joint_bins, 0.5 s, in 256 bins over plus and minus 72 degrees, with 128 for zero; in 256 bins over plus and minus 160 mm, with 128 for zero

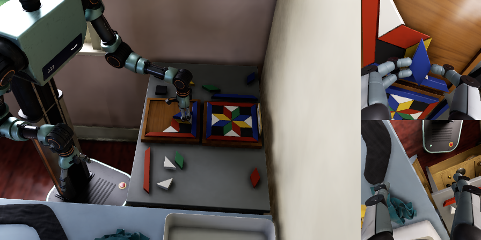R joints -27 3 135 3 -108 -88, 262 -245 169, 0 0 -100, 0 100 0, 126, tips 0 -75 146, 12 74 147, -12 74 147. L joints 9 10 79 10 -88 -50, 462 307 52, 0 0 -100, -66 75 0, 34, tips 0 27 129, 12 -24 131, -12 -24 130. Torso joints 885. Base. Camera 991 -776 1402, -29 59 -75, 90 44 -1

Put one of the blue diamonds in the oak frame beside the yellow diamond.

128 128 128 128 128 128 255 128 128 128 128 128 128 128 128 128 128 128 128 128 128 128 38 128 128 128 128 128 128 128 128 128 128 129 121 134
